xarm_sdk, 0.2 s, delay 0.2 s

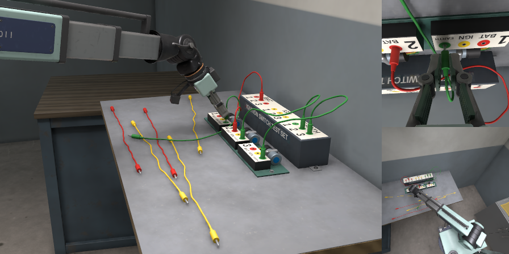R 760 350 67, 57 2 -82, 0 100 2, 11. Base. Camera 343 -805 478, 25 90 -35, 96 -27 0
arm.set_servo_cartesian([760.4, 350.5, 66.7, 178.3, 34.5, 178.9])
arm.set_gripper_position(94)
base.move(0.0, 0.0, 0.0)

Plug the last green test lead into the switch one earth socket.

arm.set_servo_cartesian([760.4, 350.5, 43.4, 178.4, 34.2, 179.0])
arm.set_gripper_position(0)
